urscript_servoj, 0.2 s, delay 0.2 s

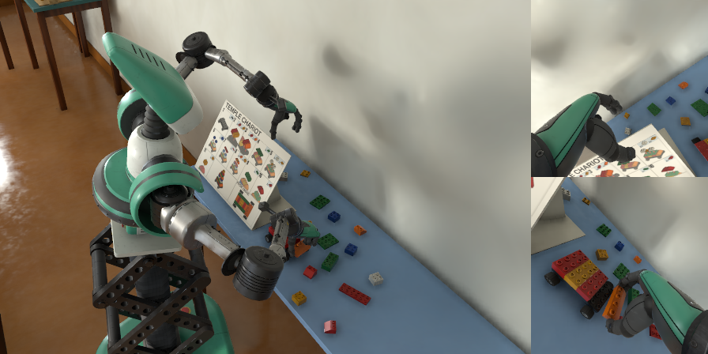R joints 93 63 -112 125 42 -45 54, 439 -143 66, -1 -2 -100, 88 47 -2, 59, tips 15 12 124, 23 86 126, 6 86 125, -10 43 56, -22 42 50. L joints 125 46 -96 121 77 -94 91, 460 118 333, -1 0 -100, -95 -31 1, 74, tips 15 -2 124, 24 -91 125, 7 -91 125, -10 -41 66, -22 -40 59. Torso joints 245. Base. Camera -26 -1215 1285, 24 74 -63, 96 -28 3
servoj([1.6195, 1.0964, -1.9523, 2.1780, 0.7344, -0.7821, 0.9461]) # right
rq_move(98) # right
set_thumb([0.015, 0.012, 0.124]) # right
set_index([0.023, 0.086, 0.126]) # right
set_middle([0.006, 0.086, 0.125]) # right
set_ring([-0.010, 0.043, 0.056]) # right
set_little([-0.022, 0.042, 0.050]) # right
servoj([2.1754, 0.7958, -1.6741, 2.1144, 1.3462, -1.6365, 1.5918]) # left
rq_move(59) # left
set_thumb([0.015, -0.002, 0.124]) # left
set_index([0.024, -0.091, 0.125]) # left
set_middle([0.007, -0.091, 0.125]) # left
set_ring([-0.010, -0.041, 0.066]) # left
set_little([-0.022, -0.040, 0.059]) # left
set_torso([0.245])
set_base([0.000, 0.000, 0.0000])

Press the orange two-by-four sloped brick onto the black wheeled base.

servoj([1.5325, 0.9921, -1.8981, 2.1929, 0.5683, -0.9732, 1.2628]) # right
rq_move(138) # right
set_thumb([0.015, 0.023, 0.123]) # right
set_index([0.024, 0.081, 0.126]) # right
set_middle([0.006, 0.079, 0.124]) # right
set_ring([-0.010, 0.044, 0.055]) # right
set_little([-0.021, 0.041, 0.051]) # right
servoj([2.1751, 0.7956, -1.6742, 2.1150, 1.3460, -1.6363, 1.5928]) # left
set_ring([-0.010, -0.041, 0.065]) # left
set_little([-0.021, -0.040, 0.058]) # left
set_base([0.000, 0.000, -0.0001])
